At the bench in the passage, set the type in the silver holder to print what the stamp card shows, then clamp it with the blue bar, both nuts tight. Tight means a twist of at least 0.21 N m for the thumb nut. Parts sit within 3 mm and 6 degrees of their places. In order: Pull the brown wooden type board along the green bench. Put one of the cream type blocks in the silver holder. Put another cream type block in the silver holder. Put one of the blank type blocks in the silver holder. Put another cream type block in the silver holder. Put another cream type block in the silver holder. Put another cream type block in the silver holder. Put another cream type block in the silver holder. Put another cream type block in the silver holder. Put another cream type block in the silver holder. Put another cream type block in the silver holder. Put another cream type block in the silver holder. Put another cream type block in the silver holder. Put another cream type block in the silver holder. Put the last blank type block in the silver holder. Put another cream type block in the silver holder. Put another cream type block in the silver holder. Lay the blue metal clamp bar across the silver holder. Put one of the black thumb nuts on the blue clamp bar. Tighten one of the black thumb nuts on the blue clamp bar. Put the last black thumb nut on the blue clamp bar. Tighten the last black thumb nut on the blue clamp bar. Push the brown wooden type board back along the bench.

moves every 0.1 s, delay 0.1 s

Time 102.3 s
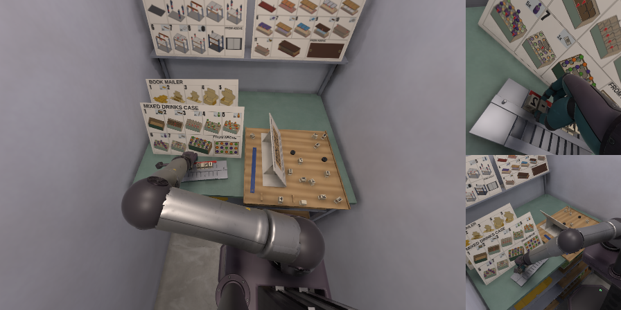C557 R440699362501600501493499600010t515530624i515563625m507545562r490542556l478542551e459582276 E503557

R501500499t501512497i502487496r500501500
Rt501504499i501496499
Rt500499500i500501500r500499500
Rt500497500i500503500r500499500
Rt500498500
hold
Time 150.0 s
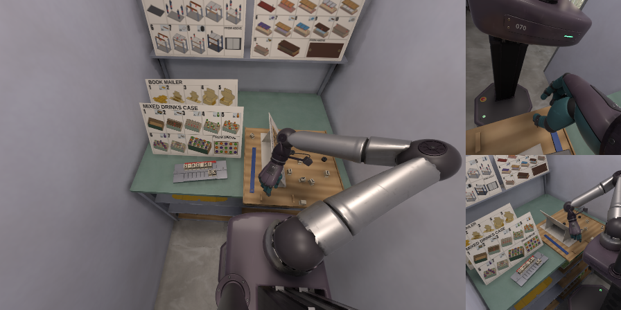C557 R545672317517597482431499428020t515523624i515571626m506543574r490540566l478539559e611582301 E503557

R578514496497511497500
R578515498498508497500
R578516499498506497500e510506471
R578517501498505498500e509511478
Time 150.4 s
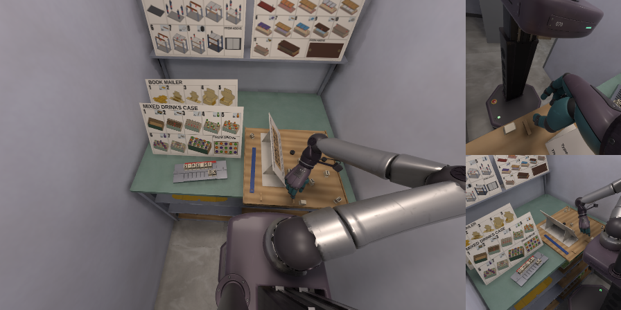C557 R572677315517596476421498438020t515523624i515571626m506543574r490540566l478539559e618582284 E503557

R578517502498504498500e508514485
R578517503499503498500e507515491
R576517503499503498500e506517496
R571517503499503498500e506520500
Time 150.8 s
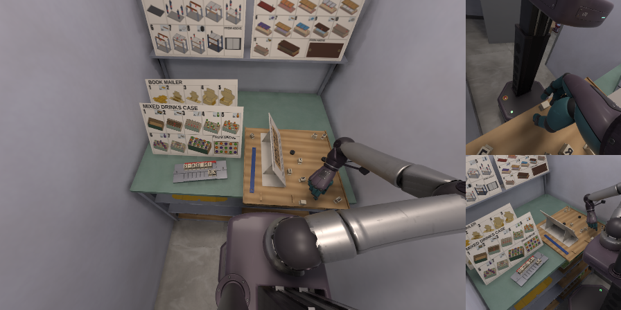C557 R600683316517595473418498443020t515523624i515571626m506543574r490540566l478539559e621586277 E503557

R564516503499502498500
R552513503499502498500
R541511504500502498500
R527508503500502498500
